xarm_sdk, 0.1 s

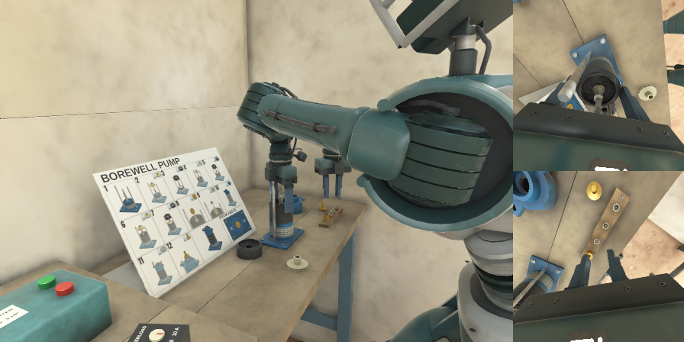R 355 -347 99, 1 -2 -100, -71 -71 1, 31. L 445 -148 109, 0 0 -100, -81 58 -1, 79. Base. Camera 37 639 410, 52 -83 -22, -85 -52 -3
right.set_servo_cartesian([355.3, -346.9, 99.4, 179.7, -0.9, -45.1])
right.set_gripper_position(241)
left.set_servo_cartesian([444.7, -148.1, 109.1, -179.7, 0.0, -125.5])
left.set_gripper_position(613)
base.move(0.0, 0.0, 0.0)

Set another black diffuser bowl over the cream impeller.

right.set_servo_cartesian([355.5, -347.0, 99.8, 179.7, -1.0, -45.1])
left.set_servo_cartesian([445.1, -147.8, 109.0, -179.7, -0.2, -125.6])
left.set_gripper_position(636)
base.move(-0.2, 0.0, 0.0)
